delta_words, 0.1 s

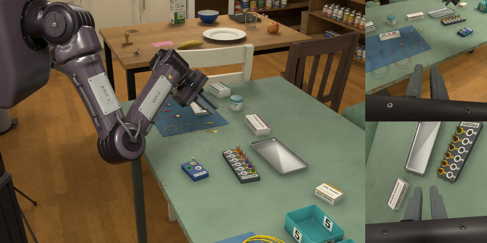R 83 574 1143, 71 71 -3, -55 52 -65, 12. L -375 507 1303, 89 44 -12, -17 9 -98, 12. Camera 731, -1 48 88, 100 2 0

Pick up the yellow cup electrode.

R left 8 down 14 away 28 tipnear 7 ccw 6 L right 6 down 3 near 4 tipnear 1 ccw 3 tipleft 3
